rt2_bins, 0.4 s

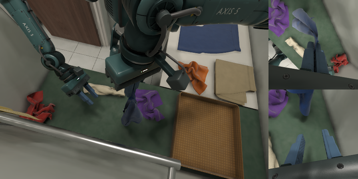R 501 24 996, 23 73 -65, 89 11 45, 35. L 475 192 1226, 23 -1 -97, 82 -54 20, 2. Base. Camera 577 235 1530, -34 -11 -93, -41 91 5

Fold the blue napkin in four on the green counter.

0 128 128 128 128 128 128 173 128 128 128 128 128 128 255 128 128 128
